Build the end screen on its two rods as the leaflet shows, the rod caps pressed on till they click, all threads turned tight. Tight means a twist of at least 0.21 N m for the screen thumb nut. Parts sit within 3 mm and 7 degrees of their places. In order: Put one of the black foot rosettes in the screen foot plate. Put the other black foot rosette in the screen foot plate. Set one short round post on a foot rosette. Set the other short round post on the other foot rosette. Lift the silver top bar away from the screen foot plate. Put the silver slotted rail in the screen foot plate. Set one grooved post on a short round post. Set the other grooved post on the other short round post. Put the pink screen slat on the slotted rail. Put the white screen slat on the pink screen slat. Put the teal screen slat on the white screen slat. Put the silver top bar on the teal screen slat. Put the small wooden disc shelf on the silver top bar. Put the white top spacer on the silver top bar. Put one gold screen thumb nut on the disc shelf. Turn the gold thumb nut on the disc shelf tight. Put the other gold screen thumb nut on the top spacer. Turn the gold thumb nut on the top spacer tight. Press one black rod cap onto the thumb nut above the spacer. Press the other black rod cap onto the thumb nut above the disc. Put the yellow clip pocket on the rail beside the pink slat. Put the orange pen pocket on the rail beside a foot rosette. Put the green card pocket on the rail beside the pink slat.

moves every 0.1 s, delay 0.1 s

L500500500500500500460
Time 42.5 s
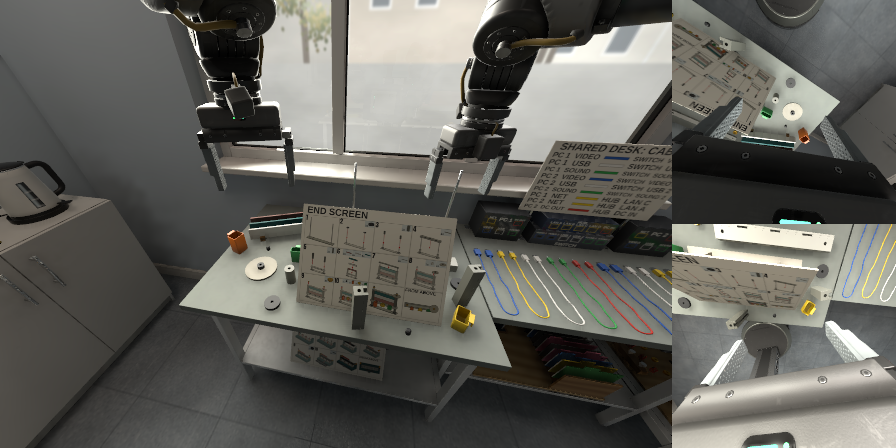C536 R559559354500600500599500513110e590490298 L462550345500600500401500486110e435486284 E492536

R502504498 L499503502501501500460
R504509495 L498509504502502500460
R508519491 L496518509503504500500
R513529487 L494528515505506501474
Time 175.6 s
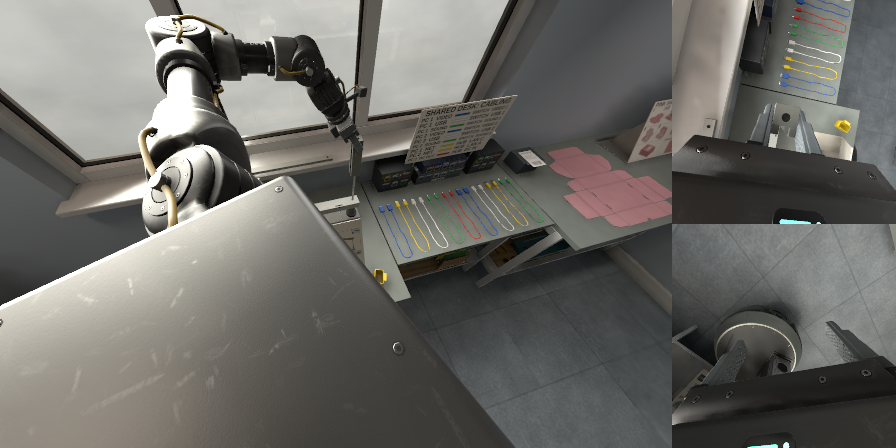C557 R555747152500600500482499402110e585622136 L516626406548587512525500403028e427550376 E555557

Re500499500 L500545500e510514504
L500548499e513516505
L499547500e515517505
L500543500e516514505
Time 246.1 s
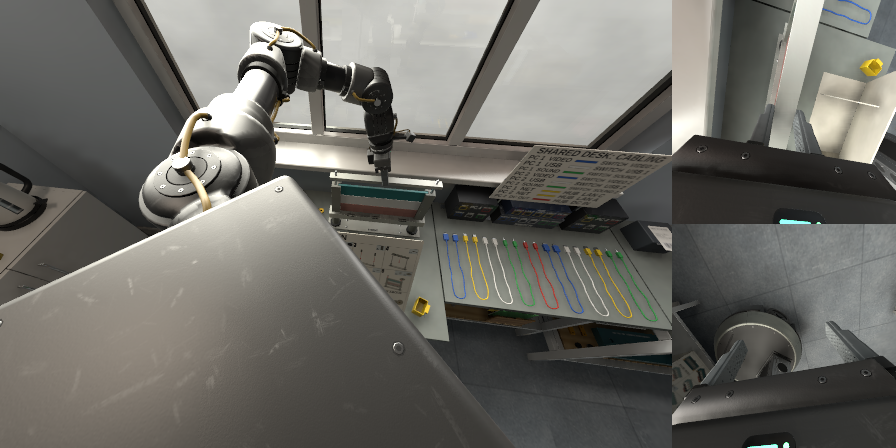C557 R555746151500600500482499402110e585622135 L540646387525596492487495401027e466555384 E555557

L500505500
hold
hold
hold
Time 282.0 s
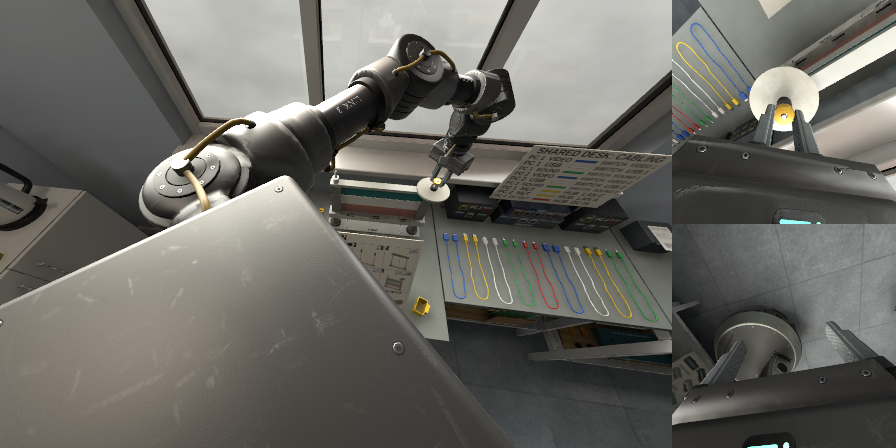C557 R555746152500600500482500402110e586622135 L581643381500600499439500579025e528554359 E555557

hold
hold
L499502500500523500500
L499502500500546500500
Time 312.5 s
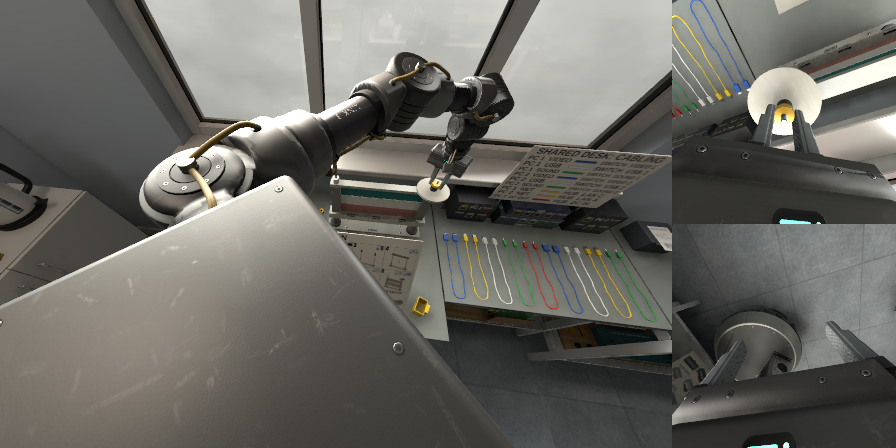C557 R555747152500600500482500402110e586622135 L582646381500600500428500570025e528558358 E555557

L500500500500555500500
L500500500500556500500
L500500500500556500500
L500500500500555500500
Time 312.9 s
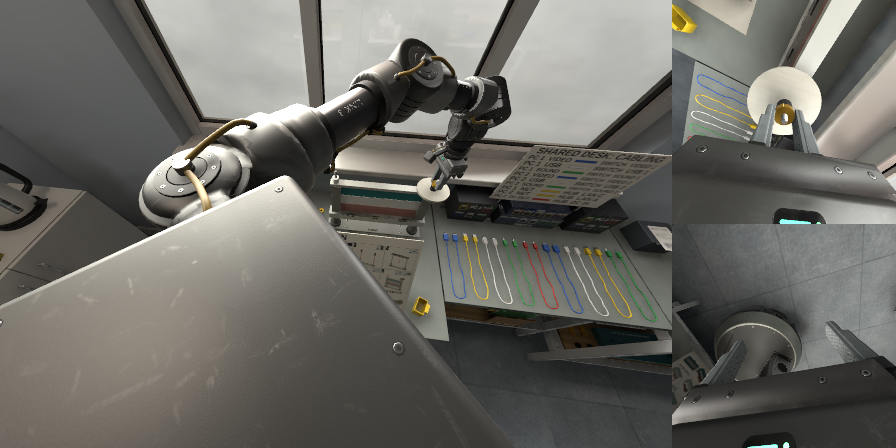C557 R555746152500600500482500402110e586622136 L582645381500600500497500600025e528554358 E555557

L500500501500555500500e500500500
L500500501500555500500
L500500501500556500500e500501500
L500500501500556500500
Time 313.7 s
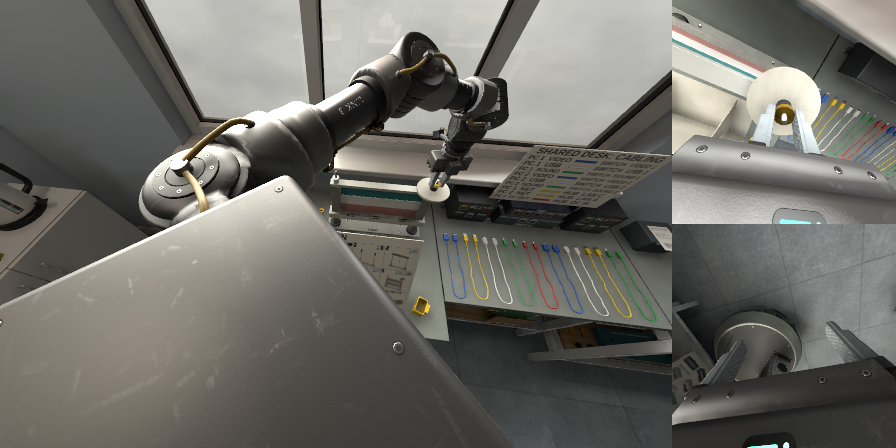C557 R555747152500600500482500402110e586622136 L581646381500600500600500498025e528553359 E555557

L501500502500556500500
L501500502500556500500e500502499
L501500501500556500500
L501500501500544499500e499501501
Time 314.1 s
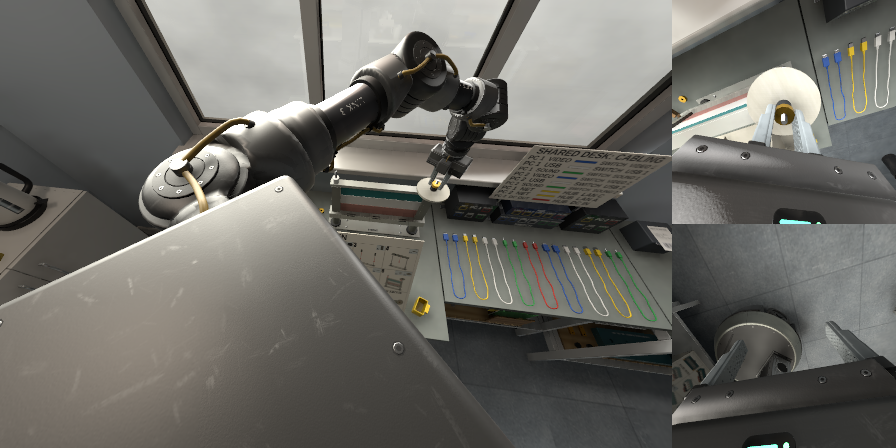C557 R555747152500600500482500402110e586622136 L581646381499600499567500426025e529553358 E555557

Re500500500 L501500501500523499500
hold
L501500501500503500500
hold
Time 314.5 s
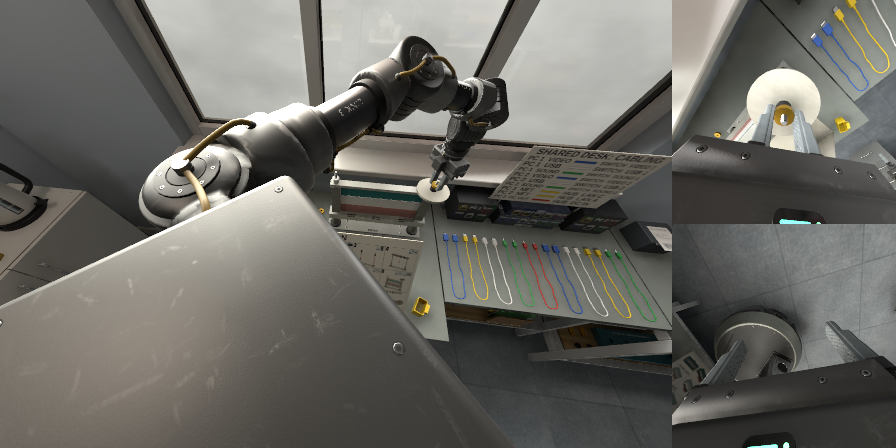C557 R555747152500600500482500402110e586622136 L582646381500600499535499406026e528554358 E555557

hold
hold
L501500500500501500521
hold
hold
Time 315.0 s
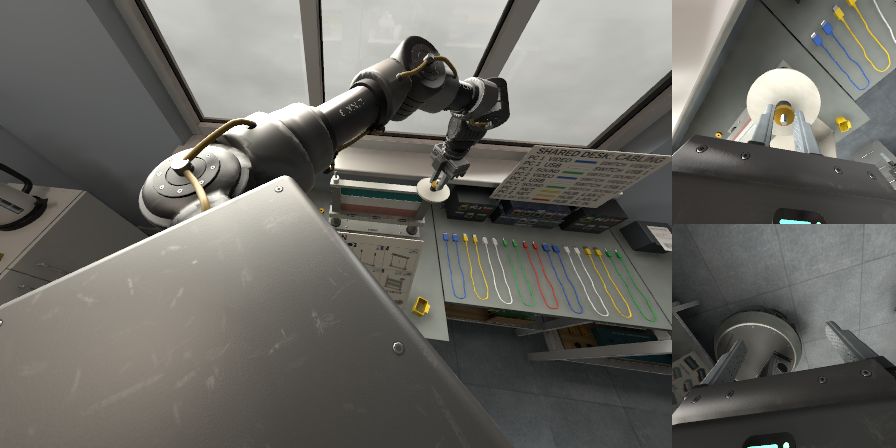C557 R555746152500600500482500402110e586622136 L582646381499600499534500406026e529554358 E555557

hold
hold
hold
L499496500
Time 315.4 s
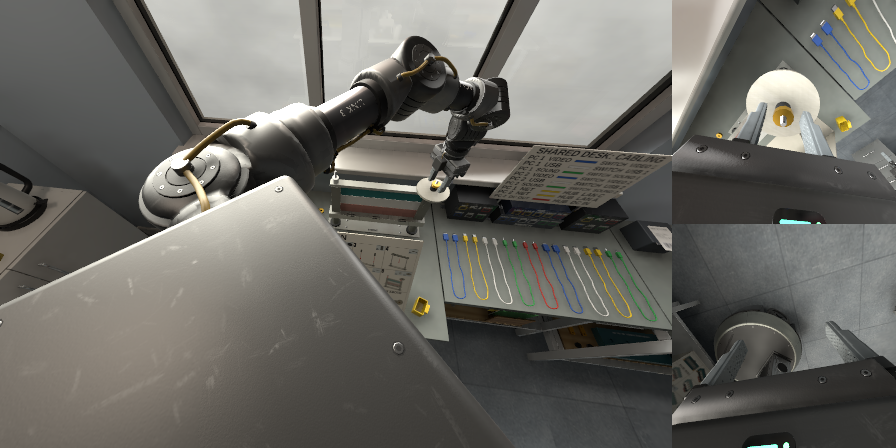C557 R555747152500600500482500402110e585622135 L582646381499600499533500406047e528554358 E555557

L499490501
L499481502500497500500
L498473502500493501500
L493474507500489501500
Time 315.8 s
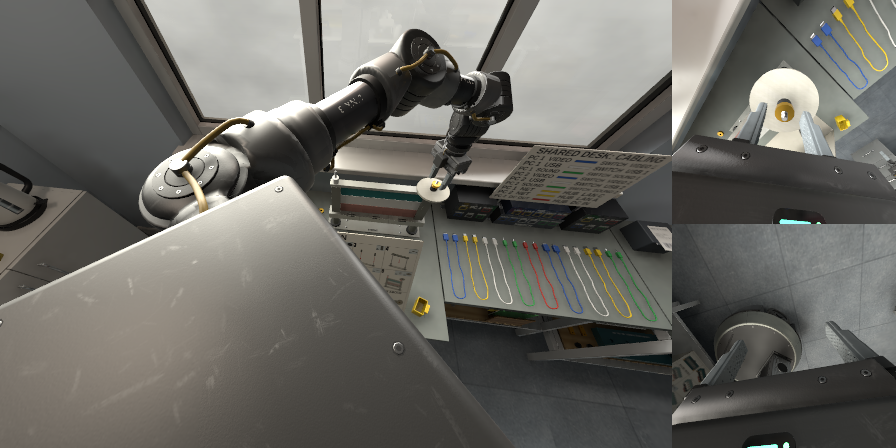C557 R555747151500600500482499402110e585622135 L581642381499600499534500406047e528551358 E555557

L483482515499485502500
L474494521499483502500
L468504522499481502500
L466510520498481502500
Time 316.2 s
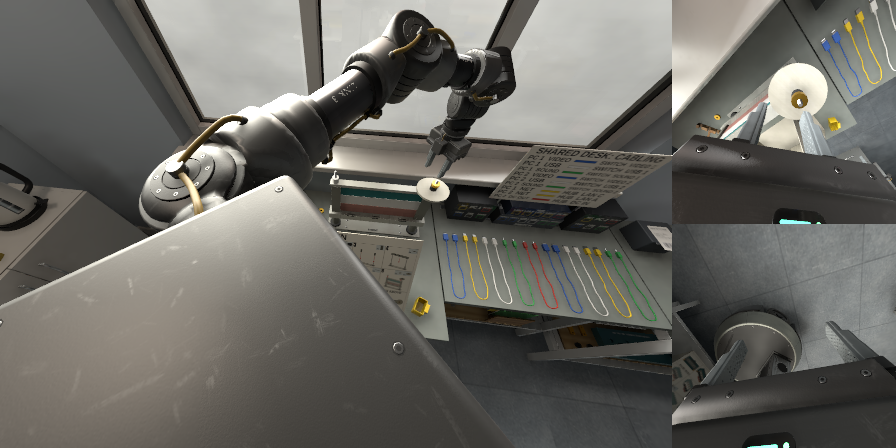C557 R555747152500600500482500402110e585622136 L575634387497600498553500415047e524547362 E555557

L466511516498481502500
L467511513498481502500
L468511511498481502500
L468511511498481502500
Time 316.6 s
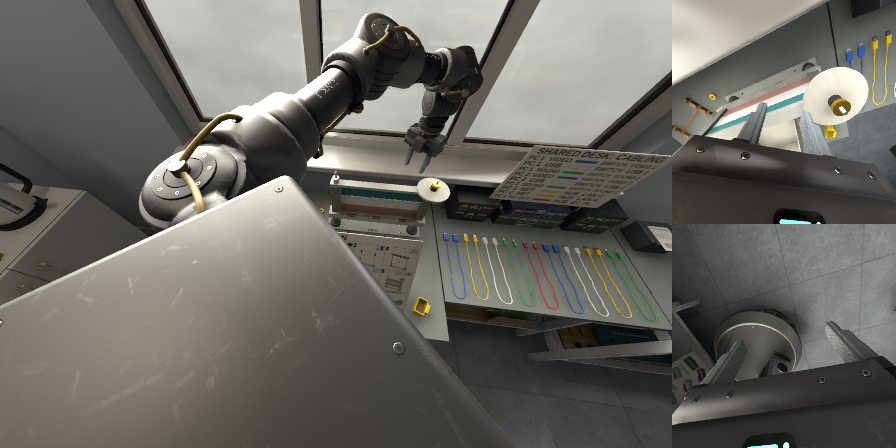C557 R555746151500600500482499402110e585622135 L561638394496600495574500433047e513550370 E555557

L469510510498481501500
L469510509498480501500
L469510508498481501500e472504512
Re500500500 L470510508497481501500
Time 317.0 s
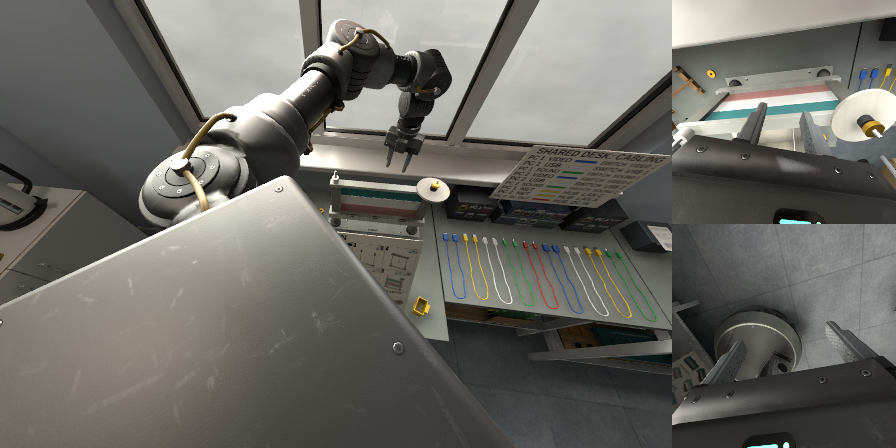C557 R555746151500600500482500402110e585622135 L548643398496599491590500457047e501553376 E555557

L471510507497481501500
L470511507497481501500
L471510507498481500500
L471511506498481500500
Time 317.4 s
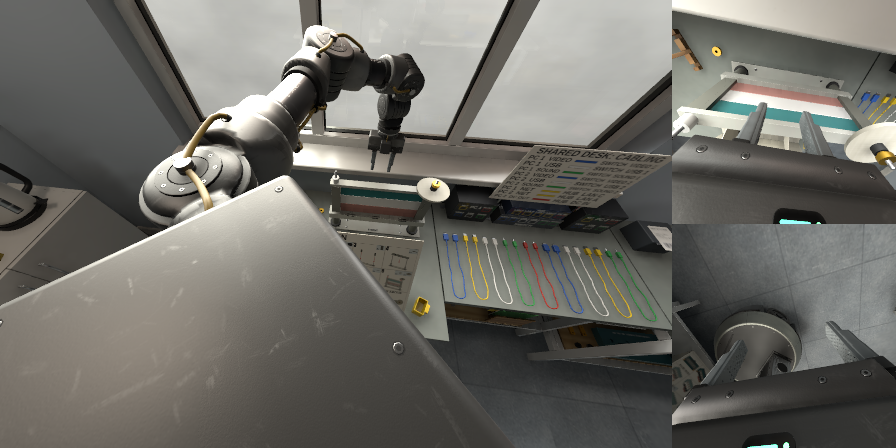C557 R555746152500600500482500402110e585622135 L535647402498599486599500483047e490556380 E555557

L471511506497481500500
L472511506497481500500
L472513505498481500500
L474512505498481499500
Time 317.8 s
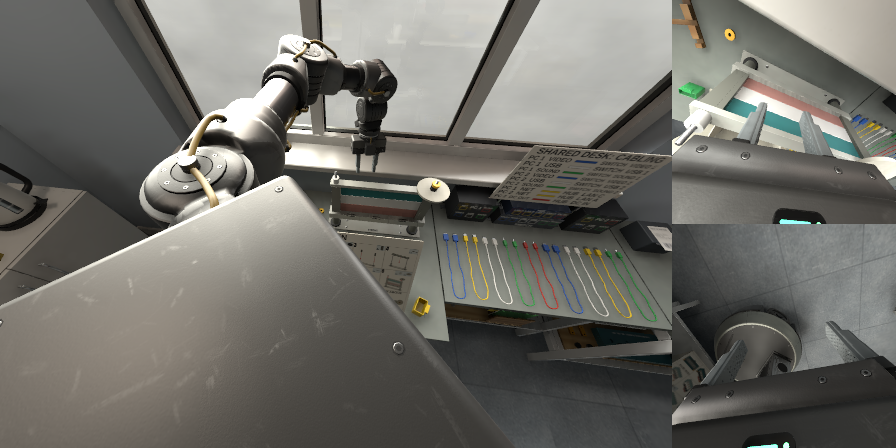C557 R555746151500600500482500402110e586622135 L523652405502598482599500512047e477560383 E555557

L473513505497481499500
L472513505497481499500
L473514504498481499500
L474515504498481499500
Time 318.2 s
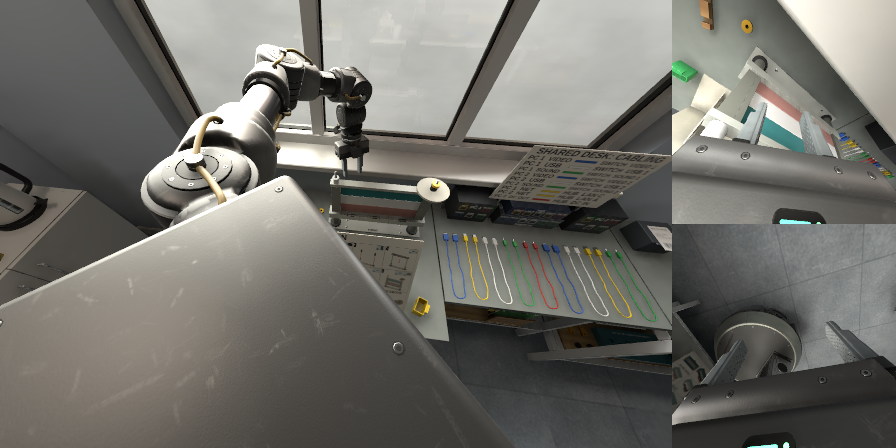C557 R555746151500600500482500402110e585622135 L512657407508598480592500539047e464564383 E555557

L474516504498481499500
L474516503498481498500
L475517502498481498500
L475519502498481498500
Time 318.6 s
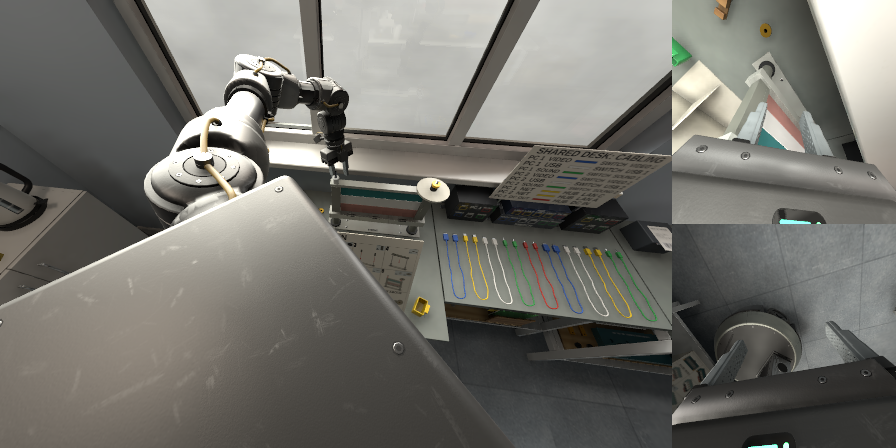C557 R555746151500600500482500402110e585622135 L501664408516597481577500563047e452568382 E555557

L476521502499481498500e477505496
L477523502499481498500
L477524500499481498500
L479526499499481498500
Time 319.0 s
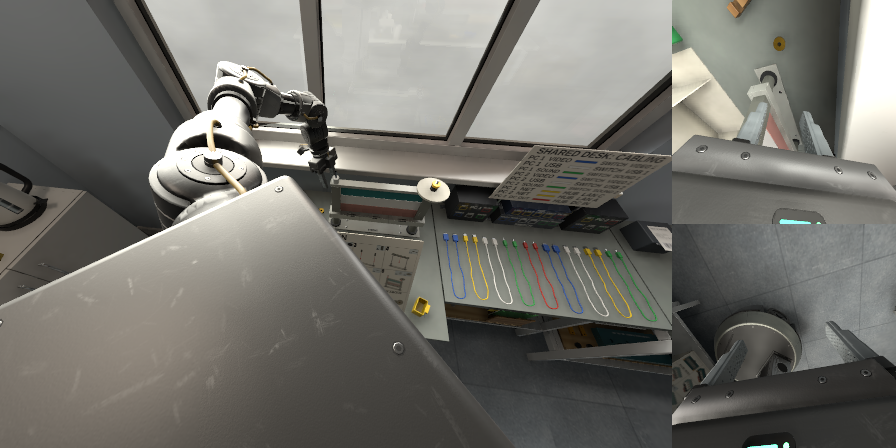C557 R555746151500600500482500402110e586622135 L490673409523596484556500583047e442571380 E555557

L479528499499481497500
L482530499499481497500
L483532499499481498500
L487534498500481497500
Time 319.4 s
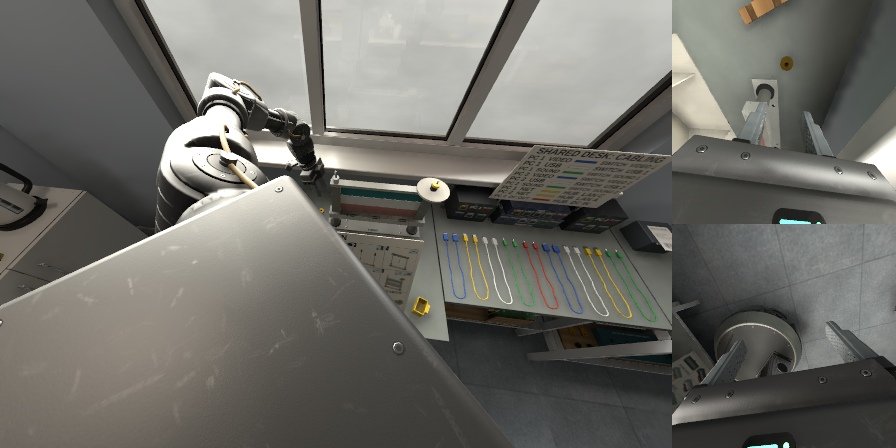C557 R555746152500600500482500402110e586622135 L482685409530595490531500595047e435575377 E555557

L489537497500480497500
L493537497500481498500
L498536498501484498500
L502530499501487498500
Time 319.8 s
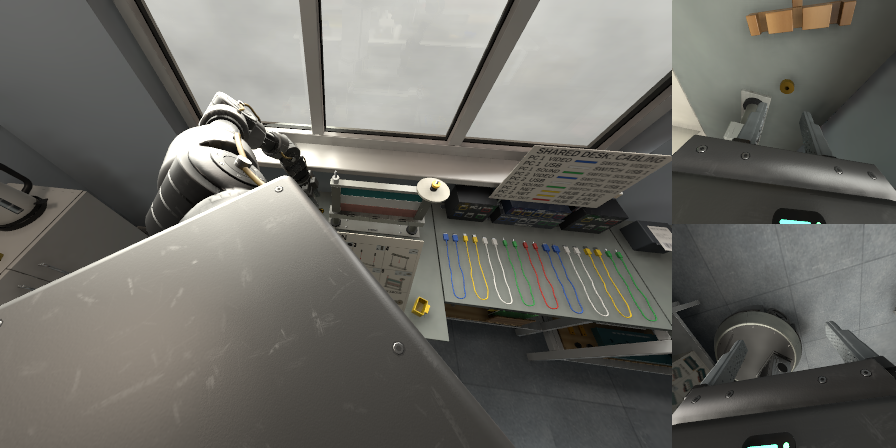C557 R555746152500600500482500402110e586622135 L477700408535594498503501600047e434585374 E555557

L504521500500491499500
L503512500500494499500
hold
hold
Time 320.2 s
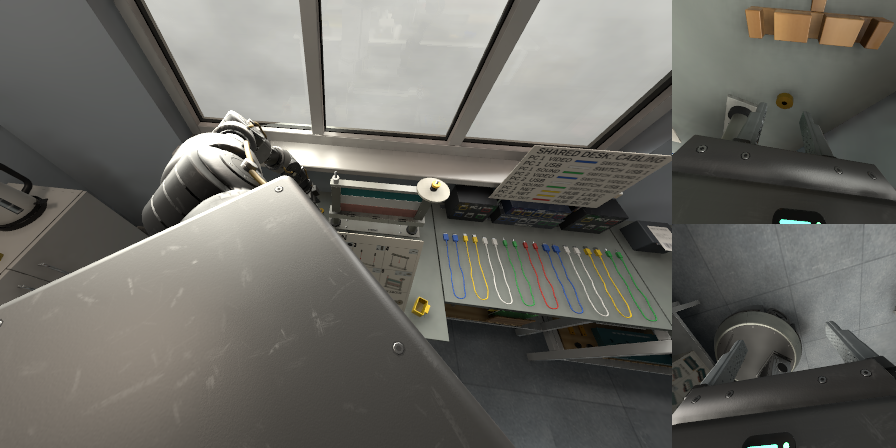C557 R555746151500600500482499402110e585622135 L478710408537593504489501599047e436593371 E555557

hold
hold
hold
L501500501
hold
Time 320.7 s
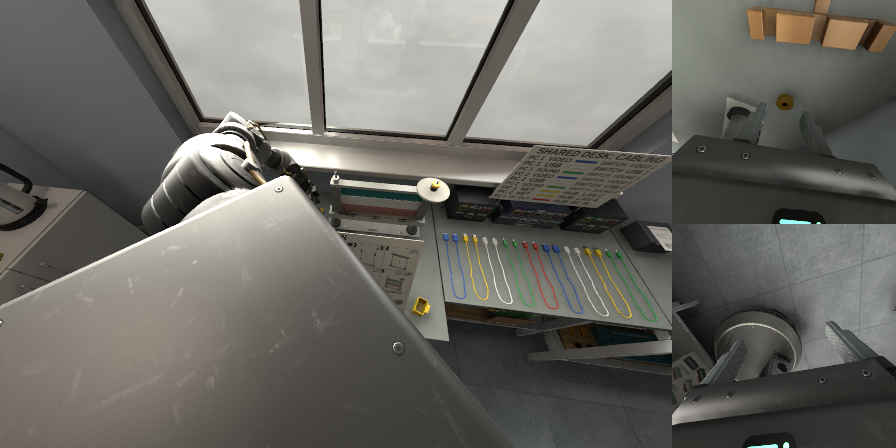C557 R555746151500600500482499402110e585622135 L478710408537593504488500599047e436593371 E555557

hold
hold
L502504500
L503508501
L505513501
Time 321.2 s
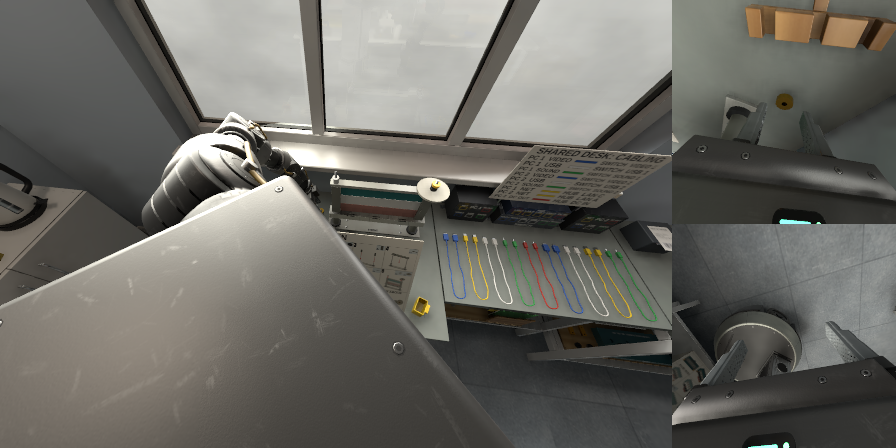C557 R555746152500600500482500402110e586622135 L478710408537593504488500599047e437594371 E555557

L506516501
L506515500
L504511501501500501500
L502505500
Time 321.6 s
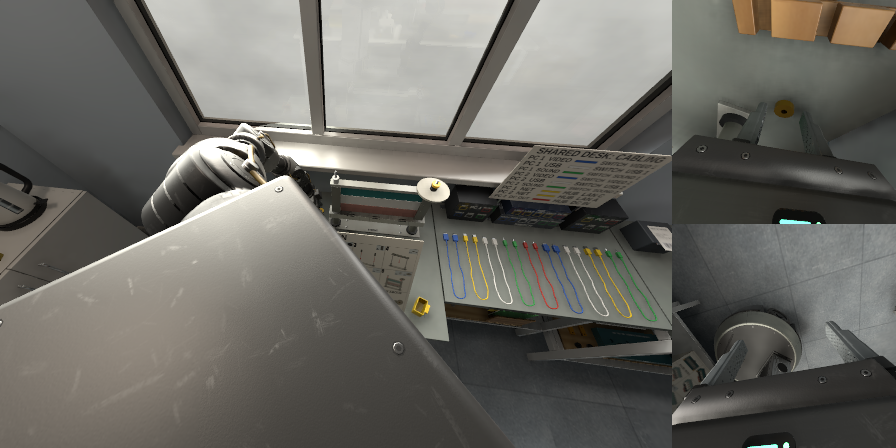C557 R555746151500600500482499402110e585622135 L481716409537593504488501599047e442600369 E555557

hold
hold
L500500500
hold
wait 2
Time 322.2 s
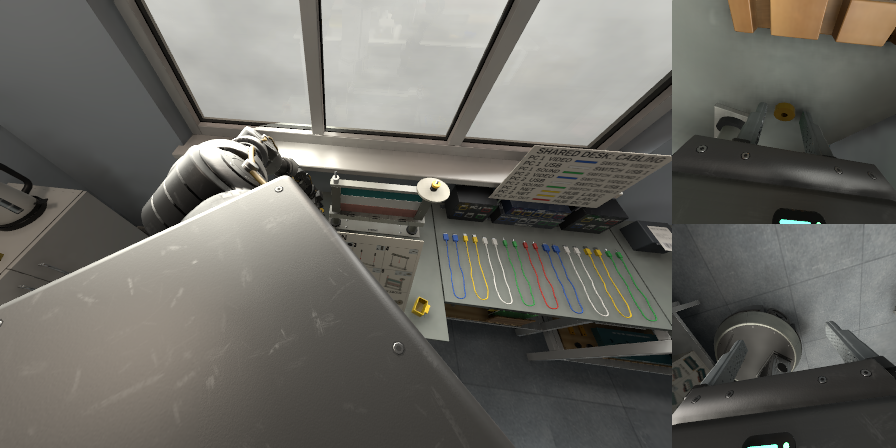C557 R555746151500600500482499402110e585622135 L481718409537593505488500599047e443601369 E555557

L499501500
hold
L500500500
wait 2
L500500500500500500460
L500500500500500500460
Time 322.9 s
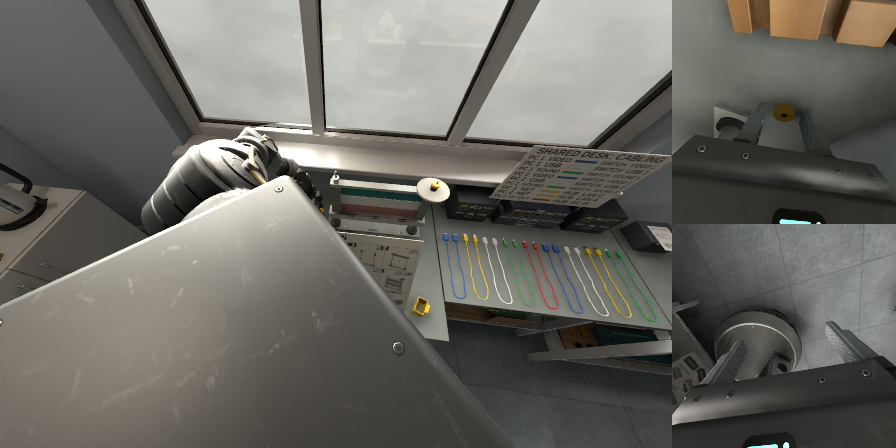C557 R555746151500600500482500402110e585622135 L481718409537593505488500599047e443601369 E555557

L500500500500500500460
hold
hold
hold
L499496500
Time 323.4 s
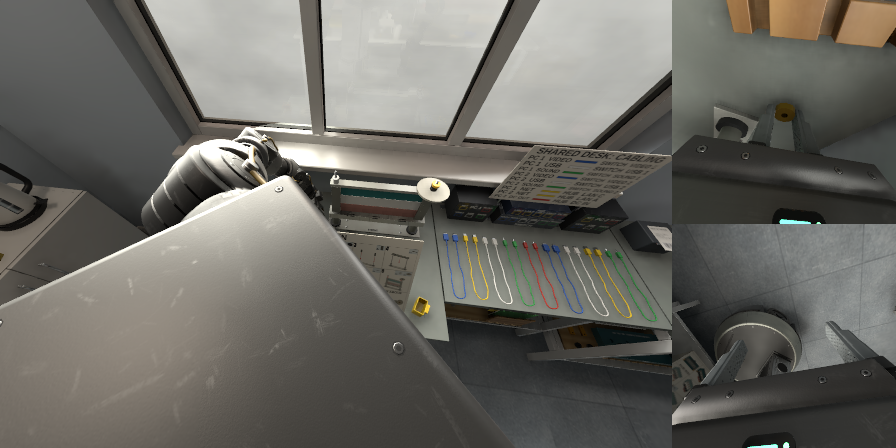C557 R555746152500600500482500402110e585622135 L481718409537593505488500599025e443602369 E555557

L498490499500501500500
L496480499500502500500
L494468499500504500500e482468511
L493457498499506500500
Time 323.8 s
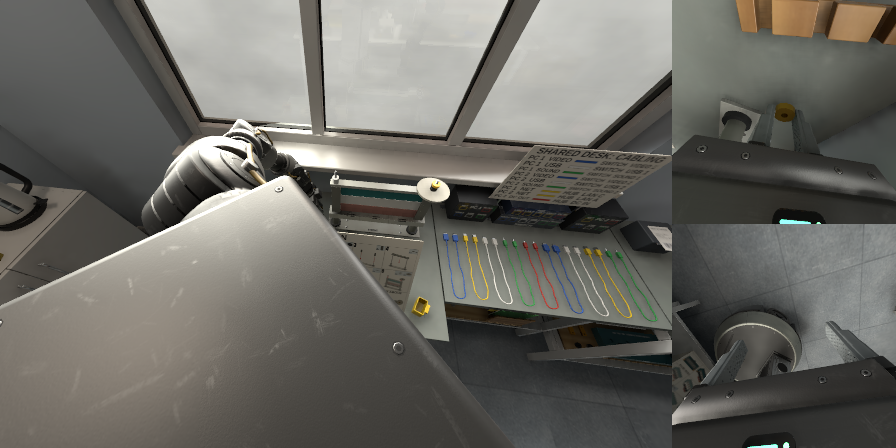C557 R555746151500600500482499402110e585622135 L480712408537593504490499600025e440597370 E555557

L493450497499507499500
L496447495499508499500
L501445494499509500500
L506444494500509500500
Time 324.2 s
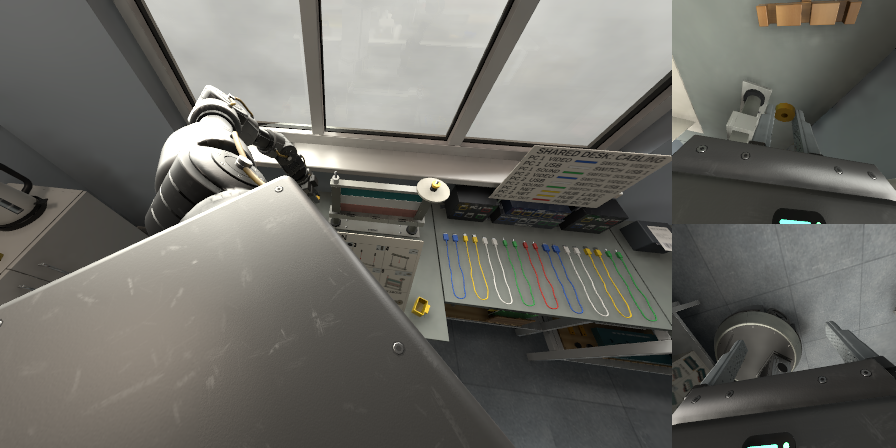C557 R555747151500600500482500402110e586622135 L478691407537593500501500600025e430580374 E555557

L509445493500509500500
L510446492499510500500
L510447493499510500500
L511446493499510500500
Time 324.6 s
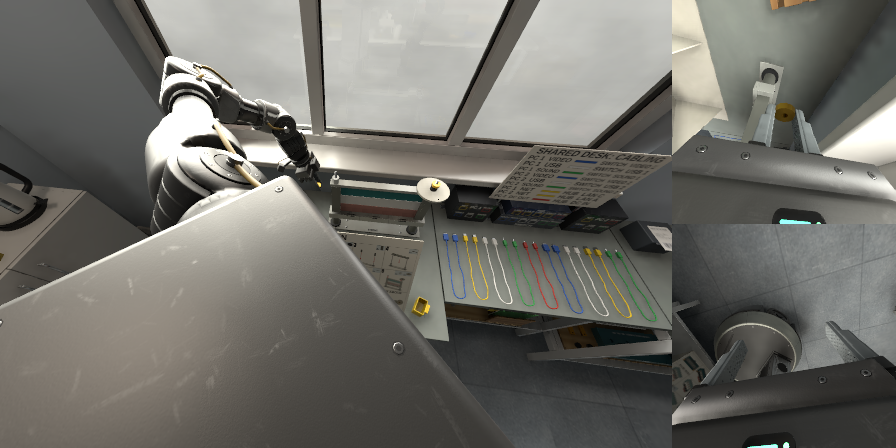C557 R555747152500600500482500402110e585622135 L481668404537593495514500599025e421566373 E555557

L512446491499510500500
L514446490499509500500
L517447489500509500500
L521452486500509500500
